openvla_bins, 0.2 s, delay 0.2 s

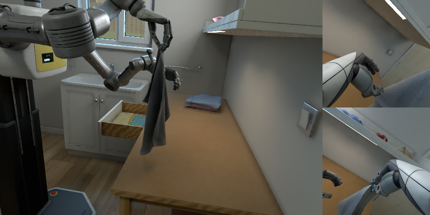R 6 -233 834, 17 91 37, 98 -11 -19, 0, tips 17 42 135, 26 54 136, 9 54 136, -12 51 132. L 35 -113 1009, -2 65 -76, -100 -7 -4, 45, tips 14 -20 134, 25 -81 135, 7 -81 135, -11 -82 131. Base. Camera 1363, 8 -94 -33

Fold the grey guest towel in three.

128 128 128 128 128 128 0 128 128 128 128 128 128 128 128 128 128 128 128 128 121 138 125 139 132 110 128 128 128 128 128 128 128 128 128 128 128 128 128 128 128
